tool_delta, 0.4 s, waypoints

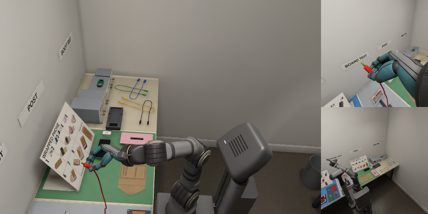R -161 692 519, -72 57 -39, -47 0 88, 6, tips 12 30 104, 19 50 105, 5 47 105. Base. Camera 1314, 5 65 76, 100 -8 0

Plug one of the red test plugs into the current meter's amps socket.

R500500500500500500494t501511496i499495498m500494497 B500500500
